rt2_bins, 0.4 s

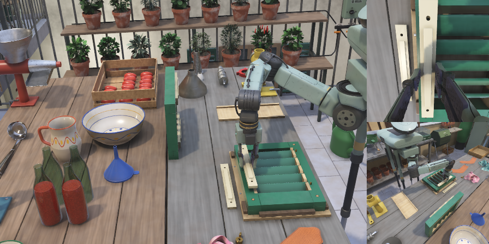R 640 159 950, 0 0 -100, -100 0 0, 29. Base. Camera 866 1417 1848, 0 -87 -50, -100 3 -5

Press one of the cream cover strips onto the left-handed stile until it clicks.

0 128 128 123 128 128 128 210 128 128 128
